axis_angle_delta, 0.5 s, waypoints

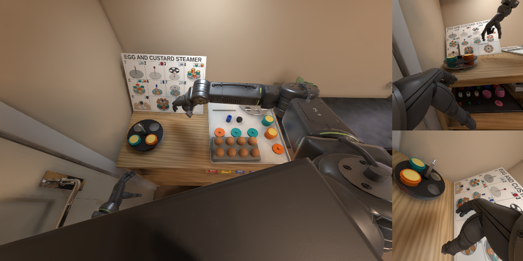R 519 -55 117, 3 -3 -100, 72 70 0, 70, tips 12 -2 104, 20 81 105, 6 80 105, -8 34 56, -18 33 50. L 265 217 8, 27 -57 -77, -96 -9 -27, 81, tips 13 10 103, 18 -89 104, 3 -90 105, -11 -90 102, -24 -88 86. Base. Head -15 60. Camera 117 -17 632, 48 -13 -87, -26 -97 0

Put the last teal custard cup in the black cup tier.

right position: -4.8 -20.8 -1.3; rotation: 0.08 0.06 -1.00 8.8; gripper: 6.9; thumb: 0.0 0.0 0.0; index: 0.0 0.0 0.0; middle: 0.0 0.0 0.0; ring: 0.0 0.0 0.0; little: 0.0 0.0 0.0
left position: 0.0 0.0 0.0
base: 0.0 0.0 0.0
